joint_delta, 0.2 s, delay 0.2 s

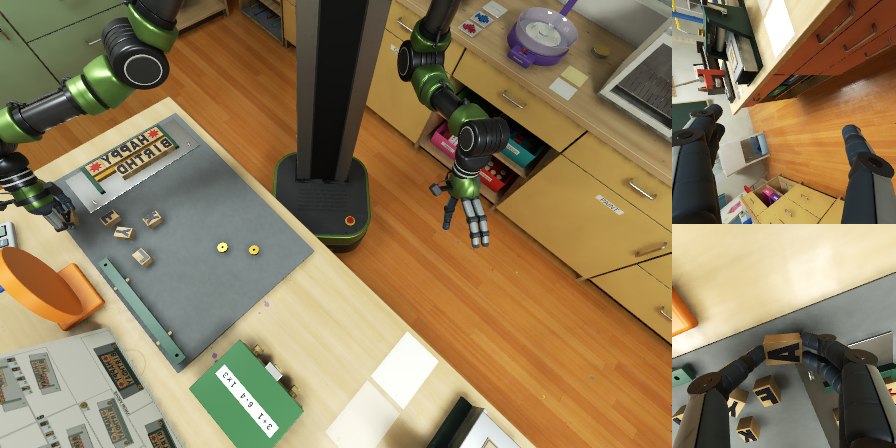R joints 61 35 45 40 -82 84, 424 -695 48, 0 0 -100, -88 -47 0, 35, tips 0 -27 145, 12 25 147, -12 25 147. L joints 10 -12 124 0 -100 -1, 495 294 176, 77 14 -62, -61 -9 -78, 126, tips 0 75 145, 12 -74 147, -12 -74 147. Torso joints 690. Base. Camera 793 -92 869, -41 10 -91, 2 99 10

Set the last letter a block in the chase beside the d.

R503497545473357369486t500511497i500491498m500491498 Li500500500m500500500 B500500500
